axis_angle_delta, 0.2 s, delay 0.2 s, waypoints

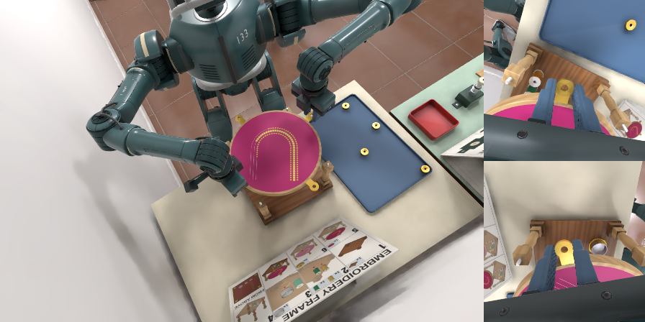R 500 -95 227, -1 0 -100, -90 -44 1, 22. L 368 178 227, 1 0 -100, 90 43 0, 22. Base. Camera 785 -4 982, -42 -6 -91, 27 95 -18

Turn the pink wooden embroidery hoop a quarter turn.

right position: 3.9 2.7 -0.3; rotation: 0.01 -0.02 1.00 17.1; gripper: 0.0
left position: -3.8 -2.6 -0.2; rotation: 0.02 0.01 1.00 17.5; gripper: 0.0
base: 0.0 0.1 0.1
